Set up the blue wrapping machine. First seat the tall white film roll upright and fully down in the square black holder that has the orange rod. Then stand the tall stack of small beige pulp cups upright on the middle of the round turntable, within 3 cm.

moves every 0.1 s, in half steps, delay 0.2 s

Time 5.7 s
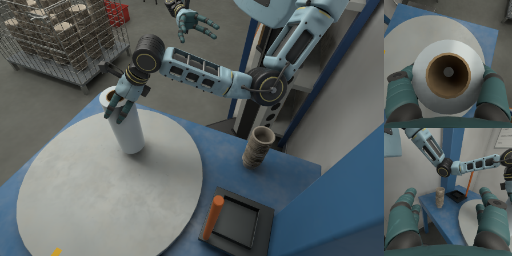C551 R509586433545507411412489455112t519434631i519566631m481566631r481434631e496554553 L449608364446584505510500600086t519553634i519450632m481450632r481552632e553584361

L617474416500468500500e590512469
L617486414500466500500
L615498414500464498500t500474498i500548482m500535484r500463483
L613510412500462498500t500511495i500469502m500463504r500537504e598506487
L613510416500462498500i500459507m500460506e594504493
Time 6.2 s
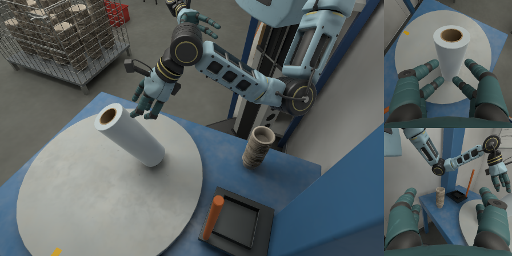C551 R510586434545507411412489455112t519434631i519566631m481566631r481434631e496554553 L471598348445583494489500599032t519534636i519486629m481492627r481509627e570587354

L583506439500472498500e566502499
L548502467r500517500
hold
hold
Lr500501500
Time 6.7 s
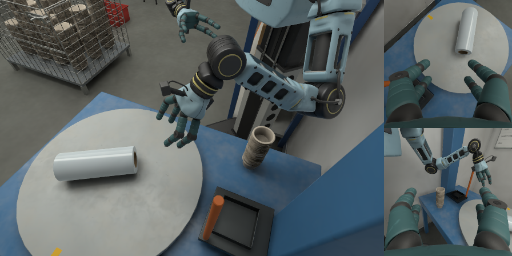C551 R510586433545507411412489455112t519434631i519566631m481566631r481434631e495554553 L490599333448583482467499594071t519544631i519458631m481457631r481543631e586588353

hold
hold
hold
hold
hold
